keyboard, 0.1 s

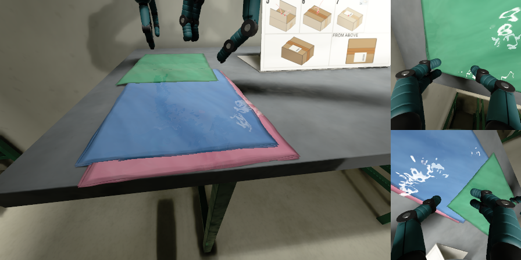R 22 38 288, -37 92 11, -73 -36 58, 56, tips 0 -37 146, 12 35 147, -12 36 147. L -134 56 514, -3 95 30, 8 31 -95, 56, tips 0 37 146, 12 -35 146, -12 -36 146. Base. Head -7 40. Camera 130, 0 65 76, 100 0 0

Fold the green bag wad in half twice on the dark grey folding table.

R> d4 r5 w22 k2 e6 l2 L> a7 r1 s9 k4 l1
